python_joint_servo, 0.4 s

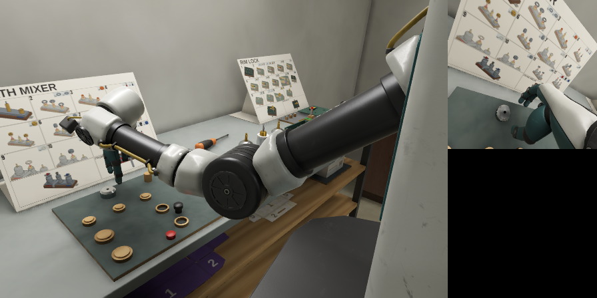R joints 46 -6 57 -25 -71 34, 671 -223 65, 0 0 -100, 87 -49 0, 48, tips 15 16 124, 24 78 125, 6 79 125, -10 40 66, -21 39 59. Torso joints 352. Base. Camera 79 219 434, 48 -78 -39, -85 -53 2
arm.servo_j([0.806, -0.109, 1.003, -0.438, -1.237, 0.599])
arm.gripper.move(0.048)
arm.move_thumb(0.015, 0.016, 0.124)
arm.move_index(0.024, 0.078, 0.125)
arm.move_middle(0.006, 0.079, 0.125)
arm.move_ring(-0.010, 0.040, 0.066)
arm.move_little(-0.021, 0.039, 0.059)
torso.move(0.352)
base.move(0.000, 0.000, 0.000)

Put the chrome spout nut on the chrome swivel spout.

arm.servo_j([0.833, -0.138, 0.927, -0.456, -1.182, 0.605])
arm.move_thumb(0.015, 0.015, 0.124)
arm.move_ring(-0.010, 0.040, 0.065)
